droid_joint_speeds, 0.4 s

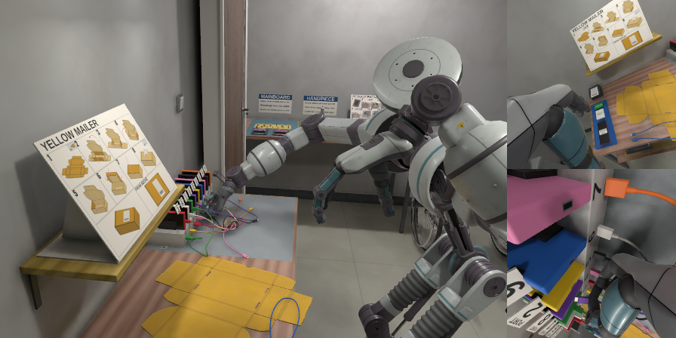R joints 96 70 -97 84 -6 37 -111, 788 -391 87, 52 82 24, 17 17 -97, 0, tips 24 52 134, 28 67 136, 9 56 79. L joints 25 83 51 130 92 -101 35, 457 450 479, 0 0 -100, -100 0 0, 119, tips 21 14 152, 30 -130 154, 6 -130 154. Torso joints 421. Base. Camera 730 1137 825, -9 -93 -35, -100 9 2

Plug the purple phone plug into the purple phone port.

[0.08, 0.00, -0.07, -0.02, -0.06, 0.08, 0.23, 1.00, 0.001, 0.004, -0.004, 0.001, -0.004, -0.004, 0.000, 0.000, 0.000, 0.00, 0.00, 0.00, 0.00, 0.00, 0.00, 0.00, 0.00, 0.000, 0.000, 0.000, 0.000, 0.000, 0.000, 0.000, 0.000, 0.000, 0.000, 0.000, 0.000, 0.000]
